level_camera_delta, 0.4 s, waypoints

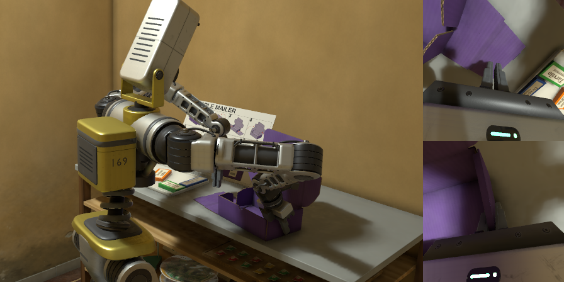R 263 745 1622, 38 87 31, 61 1 -79, 9. L 51 703 1891, 0 100 0, -90 0 43, 5. Base. Camera 768, 1 28 96, 100 -5 0

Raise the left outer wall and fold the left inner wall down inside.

R501502500501500500491 L466540546500553500495 B500500500
